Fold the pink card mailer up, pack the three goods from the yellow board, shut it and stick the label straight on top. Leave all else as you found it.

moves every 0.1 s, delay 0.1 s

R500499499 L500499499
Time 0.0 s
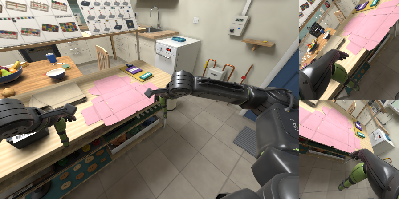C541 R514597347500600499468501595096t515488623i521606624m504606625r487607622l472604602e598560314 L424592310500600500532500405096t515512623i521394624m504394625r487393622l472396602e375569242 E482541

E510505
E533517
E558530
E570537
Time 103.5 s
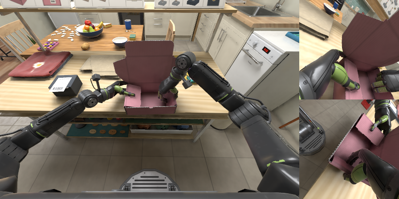C550 R528617346537593501407537497030t516523623i523568625m506569624r490540562l478539557e584582302 L476609359594532512518483403096t517509623i523401626m506394625r490460566l478461560e389592270 E500550

Rt500512498i500497499m500497499r500501498l501501498
R498502499500500499500t500513498m500496499
Rt500514497i500497499r500500498l500500498 Li501500500
Rt500515497i499496499m500495499
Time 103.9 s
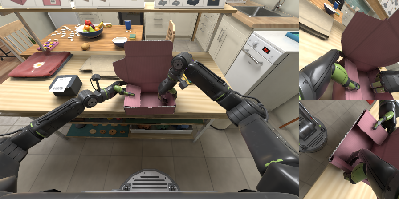C550 R528617346539592501408539498028t516524623i523567624m506569624r490541560l479541554e584582302 L476609359594532512518483403096t517509623i523400626m506394625r490460566l478461560e389592270 E500550

R499502499t500516496
R500502499t500516497i499495499m500494498
R501502499t500517497i500494499m500493498 Li500501500
R502502499m500492498
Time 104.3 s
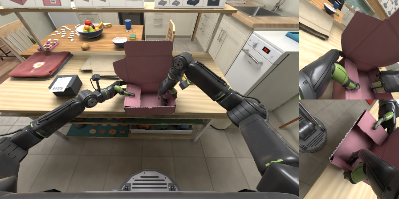C550 R528617346539592502408539498026t515527623i523567624m506569624r490541559l479540554e585582302 L476609359594532512518483403096t517509623i524400626m506394625r490460566l478461560e389592270 E500550

R502502499t500517496i499493498r500501500
R502502499i499492498m500491497
R502502499t501519494i499489497m500488496r500501499
R502502499t501519494i499489497m499488496 Li500501500
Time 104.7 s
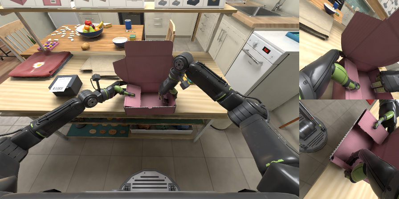C550 R529617346540592501408540498018t515531622i523564624m506565624r490542559l479540554e585582301 L476609359594532512518483403096t517509623i523400626m506394625r490460566l478461560e389592270 E500550

Rt502520494i499489497m499489496
R500500499t502520493i499490497m499490497 Li500502501
Rt502519493i499491498m500493499l500501499 Li501502501
Rt502521492i499490497m500492498 Li501503501
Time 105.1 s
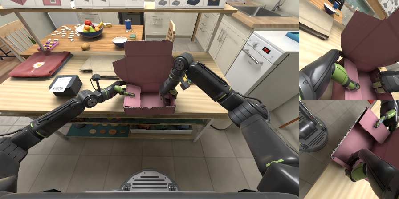C550 R530618346540591501409540498007t515536622i523558623m506559622r490542559l479541553e585582301 L476609359594532512518483403096t517509623i523400626m506394625r490460566l478461560e389592269 E500550

Rt502524491i498489497m500491497r500500499
Rt502526489i498488496m500489496
Rt503527488i498488495
Ri498487494m499488495l500500499
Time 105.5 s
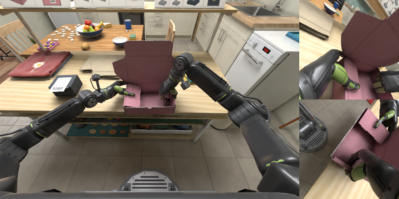C550 R530618346540592501408540498006t515536622i523557624m506558623r490542558l478541553e586582301 L476609359594532512518483403096t517509623i523401626m506394625r490460566l478461560e389592269 E500550

Rt503528487r499501499
R501499499500500504500t503529486i498486494m499487494
R503498500500500511500t504530485 Li501502500
R504498500500500516500t504531485i498486494r500500499
R506497500500500518500t504533483
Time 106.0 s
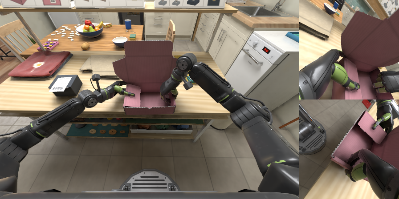C550 R530618346529596501404529497005t515535623i523555623m506555623r489544557l478541552e590585298 L476609359594532512518483403096t517509623i523402626m506394625r490460566l478461560e389592269 E500550

R506499500499500517500t504536482m500492496r500499499 Li501503501
R505502500499501514500t504538480i499492496m500496498r500499499l500501499 Li500503501
R504505501499502513500t504538481i499494497m500498500
R505508501499503513500m500499500r500499499 Lt495500499i499502500
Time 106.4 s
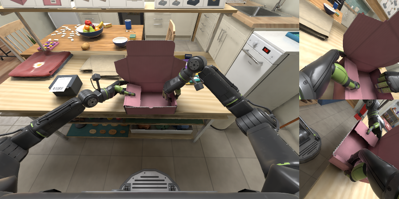C550 R530617346511599501401511495004t515531624i522550621m506550620r489546559l478542551e593588295 L477608360594532512518483403094t518508623i524403626m506394625r490460566l478461560e390592270 E500550

R506507501499503511500t504540480 Li499501500
R506506501t505540480i499494497m500494496r500498499 Li499502500
R505505501r500498499 Li499501500
Rm499496497
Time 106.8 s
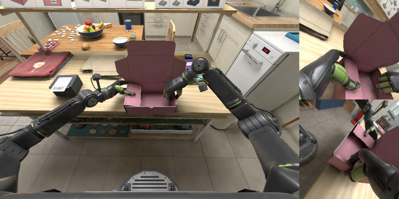C550 R530617346504600502400504494004t515530624i522549621m506549620r489547561l478542551e594589294 L477608360594532512518483403093t519507623i523404626m506394625r490460566l478461560e390592270 E500550

hold
Li500501501
Rr500498499
Lt494500500i500502501
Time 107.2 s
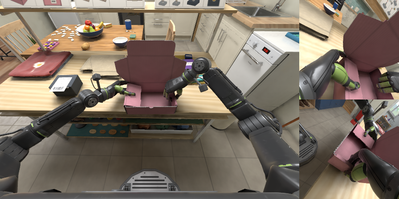C550 R530616346504600502400504494004t515530624i522549621m505549620r489547561l478542551e595589293 L477608360594532512518483403094t519507623i523403626m506394625r490460566l478461560e390592270 E500550

Lt493500500
Lt494497502i500504501m500502500
L495501500496501500500t496481502i500498500m500512500
L486496500491502499500t497482501i500497499
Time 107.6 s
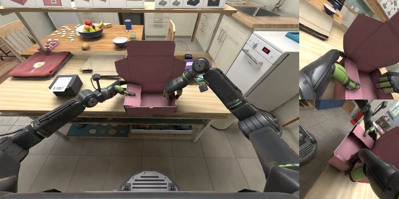C550 R530616346503600503400504494004t515530624i522549621m505549620r489547561l478542551e595589293 L476608360594532510517481403091t518505624i524401626m506398625r490460566l478461560e389591271 E500550

Rm500497498 L479492500489502499500t497487500i500497499m500512500
L477491501488502499500t496491499m501500500
L477491500487502499500t495487500
L478490500488503499500t496490500i500506501m500503500r500500499l501500499
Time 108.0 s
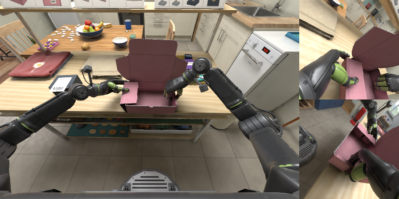C550 R531617347503600502400503495003t516531624i522549621m505549620r489547561l478542551e595589293 L467604359595530502514463408075t518490624i523398625m507402625r490460566l478461560e384583270 E500550

L478493501494504499500t498492500m499507500r500500498l501500498
Ri499493496 L476498501501505499500t499493499i500507501m499509500r500500497
L474500500506505499500t499492499i500504500m499509500l500500498
Rr500499499 L474500499508505499500t499492499i500504500m499509500r500499498l500500498
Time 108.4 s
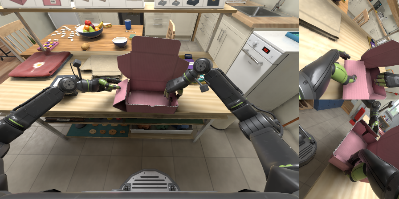C550 R531617346502600502400502496003t515531624i522550621m505550620r489547560l478542551e595589293 L456602359596528495506462408061t517482624i523406627m507406626r490460564l479461558e383583268 E500550

L477500497515513503500t499491499i500505500m499509499r500499498
Rt504538481 L482500495526523507500t499491498i500507500m500508499e513519504
Rt504537482i498491496m500494498r500498499 L486499492534530509500i500506500l500499499
L490499493527524507500t499508501i500498499m500503500r500501504l500500503
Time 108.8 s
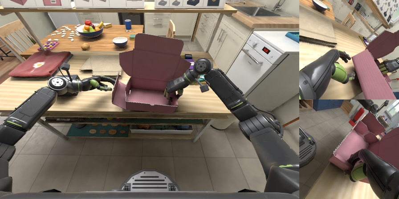C550 R531617347501600501400501496003t516532623i522551621m505551620r489546560l478542551e595589292 L448603356589540478479494402041t516471622i523413626m506418625r490459562l479460556e387589269 E500550

L496498497513511503500i500507499m500504501
Li500508499m500504501
L501499499i500510500m500504501
R501499499500500500500 Lm500504500
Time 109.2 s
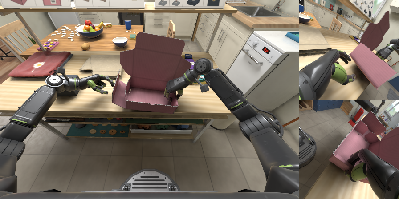C550 R531617347501600501400501497003t516532623i522551621m506551621r489546559l478542551e595589292 L446603355586545475470504405045t515481624i523421625m506422626r490460566l478461559e388590270 E500550

Lt500496500i500502500m500503499
Lt502479496i499509498m500510497r500500498l501500499
Rt503535482i498488494m500493495r500499499 Lt503465488i499517496m499517494r500500497l501500497
R500500499 Lt504465485i499520495m499519494r500500497
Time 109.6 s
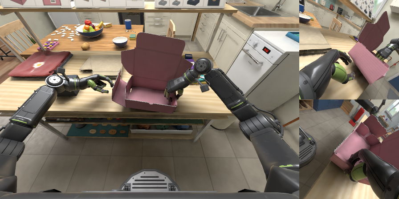C550 R531617346501600501400501496003t516533623i522552621m506551621r489545559l478542551e595589292 L446603355586545475470504405014t516462620i523432624m506433622r490460564l479461558e388590270 E500550

Lt499520504i501493502m500492503r500500502l500500502
R501501499 L502498500497497499500t497532510m501485505r500500502l500500502
R502504500499500502500 L505498501490491497500r500500502
R502506500 L506498501488490497500r500500501l500500501
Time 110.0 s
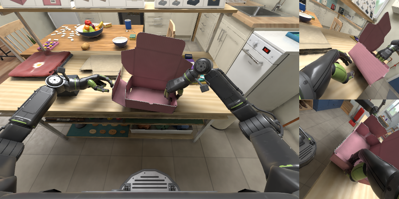C550 R531617346500600501400500496003t516533623i521552621m507552620r489545559l478542551e595589292 L447602355588542477475498403037t515478624i524426626m506426625r490460565l479461559e387590269 E500550

R502506500499501501500 L504499501493494498500
Rt502535483m498493497r500499499 L499499499505504501500
L493499494521519506500
L488498491533529509500
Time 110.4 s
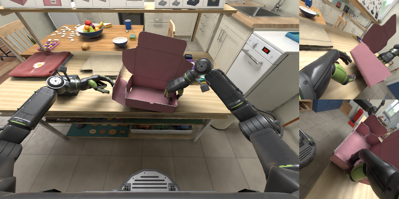C550 R531617347500600500400500497003t516533623i521552621m505551620r489545558l478542551e595590292 L446603354585546474468505405041t515481624i524425626m506425625r490460566l479461560e389590270 E500550

L486498490537532510500
L489498489535528508500
L495498488531520503500
L500499488527514498500
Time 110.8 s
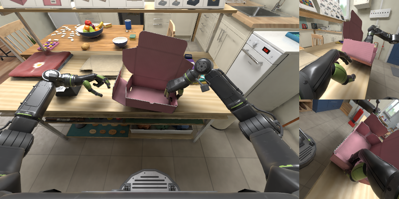C550 R531617347500600500400500497003t516533623i521552621m505551620r489545558l478542551e595590292 L441603350568568474434541437041t515481624i524425626m506425625r490460566l479461560e393591276 E500550

L502500488526511496500e500507493
L502500489526510496500
L501499489526511497500
L502500489525511497500
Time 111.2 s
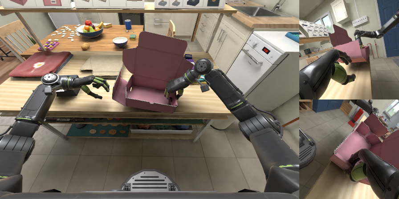C550 R531617347500600500400500497003t516533623i521552621m505551620r489545558l478542551e595590292 L441603346568572490429563470041t515481624i524425626m506425625r490460566l479461560e393594273 E500550

L502501489525511496500
L502500491521509497500
hold
L501499499503501500500
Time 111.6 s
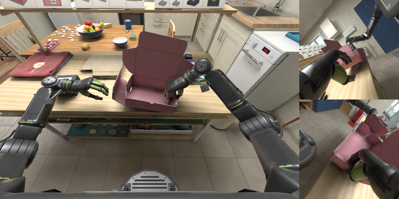C550 R531617347500600500400500497003t516533623i521552621m505551620r489545558l478542551e595590292 L442604343571571503429571498041t515481624i524425626m506425625r490460566l479461560e395597272 E500550

Rt501535483
hold
L509497508499503498500
L528493526499509493500
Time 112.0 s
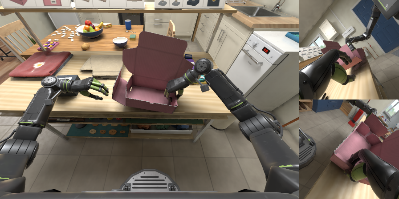C550 R531617347500600500400500497003t516533623i521552621m505551620r489545558l478542551e595590292 L443603344572570502430572499041t515481624i524425626m506425625r490460566l479461560e396597274 E500550

L543490531500511490500
L548489517500507490500
L542493501499501494500
R501506499 L532497496e507510497
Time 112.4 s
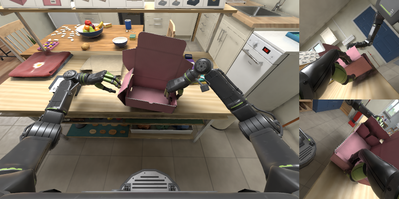C550 R531617347500600500400500497003t516533623i521552621m505551620r489545558l478542551e595590292 L461599351580560493441580505041t515481624i524424626m506425625r490460566l479461560e410597286 E500550

L524501497500500502500e503505498
L518505498501500505500e501502500
L513508498501500508500
L510511498501500513500m500497502
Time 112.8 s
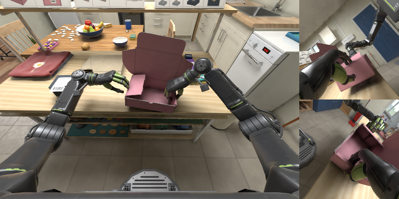C550 R531617347501600500400501497003t516532624i521551621m505550620r489546558l478542551e595589293 L469601351576564494436577506040t515481624i524425626m506428623r490460566l479461560e411598286 E500550

L509510498502500517500m500496503
L510511498502500520500m501493504
Rt500537482m501497498 L510511499501500521500m501490505
L511510500501500521500m501487505
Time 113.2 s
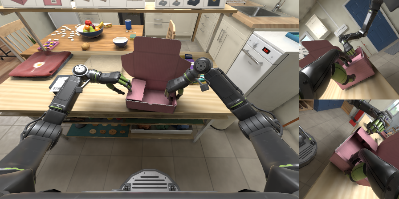C550 R532617347502600500400502496003t516530624i521550621m505548619r489546559l478542551e595589293 L470604351557582497418557506037t515481624i524425626m506434622r490460566l479461560e408594288 E500550

Rt499539481m500499499 L512509500501501520500m501484506
Rm499500500r501499499 L513510501501501520500m500480507
L513513502501501520500m500477508
Rm500499500 L512515501501500521500m500474509
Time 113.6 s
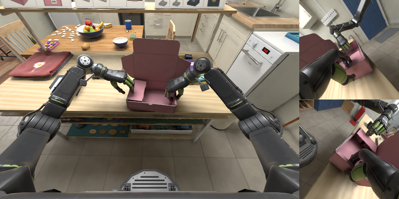C550 R532617347503600500400503496004t516530624i521550621m505549620r489546559l478542551e595589294 L472605353533594499406533508035t515481624i524424626m506438619r490460566l479461560e409588293 E500550

L511518500500500521500m500469510
L511522500500500521500i500501500m500467510
L508524500500500519500m500474506
L501521500500500512500m500505499
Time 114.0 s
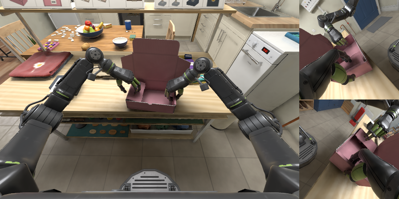C550 R531617347502600500400502496004t516530624i521550621m505549620r489546559l478542551e594589294 L474607353508600500401508508052t515481624i524423625m506406629r490460566l479461560e411583298 E500550

L498512500500500505500m500516497
Rt504538481i499492497m500495497 Lm500517497
Li499502500m500509498
Rt503539480m500496497 L499501499500500504500t500496500i500501500m500502499
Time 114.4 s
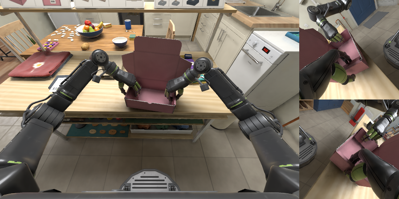C550 R531617347502600500400502496003t517531624i521551621m506548620r490546559l478542551e594589293 L474610352504600500400504508043t515481624i524424625m506422626r490460566l479461560e412583297 E500550

L500503499501500510500
L501505500502500514500t500496500
L501506500502500516500i500502499m500503499
L501508499501500516500t501496499i500504499m500504499r500500499l500500499
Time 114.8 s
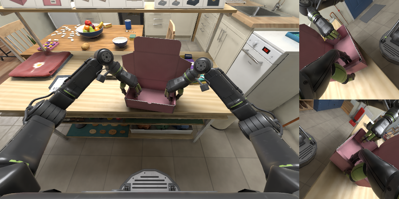C550 R531617347502600501400502496003t518531624i521551622m506548619r490546559l478542551e594589293 L474612352486599502401486508039t515477624i524424625m506423625r490460566l479461560e414580300 E500550

L502509499501500515500t501495499i500505500m500505499r500500498l500500498
Ri499492496 L501510500502500515500
L501508500502500514500t500497499m500503500
Rt502538481m499496498 L501505499501500511500t500497500i499503500m500503500r500499499l501500499e508492506
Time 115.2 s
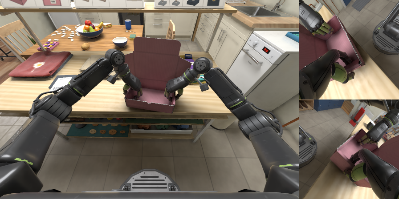C550 R531617347502600501400502496003t518532624i521551622m506549620r490546559l478542551e594589293 L474616352464593504407464508030t516473623i524429625m506426624r490460564l478461558e419578303 E500550

Ri500491495 L500503499500499506500m500504500
Lt500495499r500499499l500500499
L499502500500500501500t501492498m500505499r500500498l500499498
Ri498491496 Lt501491498i500503499m500506499
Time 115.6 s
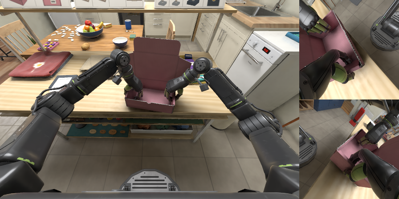C550 R531617347502600501400502496003t518532624i523551621m505548620r490546559l478542551e594589293 L474616352461592504408460507031t515473623i523429625m506426625r490459562l479460556e420576304 E500550

Rm500497498 Li500504499m500507499r500500498
L498501499t501491499i500505499m499508499l500500499
Rt501538481 L497502499t501490498
L496502500t501490498i499506499m499509498
L496502500t501489498m500510498
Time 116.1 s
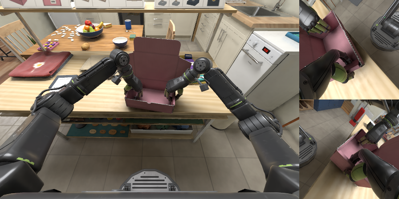C550 R531617347502600501400502496003t518532624i521551622m505549620r490546559l478542551e594589293 L473616352461592504408461508028t515471623i524429625m506426625r490459561l478460555e420577304 E500550

L495501500t501490498i499507499m500511498
Lt501490497i500507498m500511497
Ri499490495 L496501499t501488496i499509498m499512496
L496501499t501488496i499509498m499512496
